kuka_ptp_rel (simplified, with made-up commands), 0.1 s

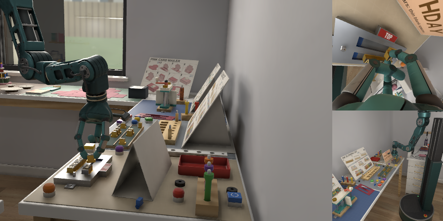R joints 50 17 83 14 -105 64, 332 -340 58, -12 -42 -90, -33 -84 43, 26, tips 0 30 107, 12 7 154, -17 10 156. Torso joints 831. Base. Camera 282 -1251 372, 27 94 -20, 96 -27 4

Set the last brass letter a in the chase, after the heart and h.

PTP_REL {A1 0.17, A2 0.76, A3 -1.86, A4 0.22, A5 0.23, A6 0.10}
GRIP(10.4)
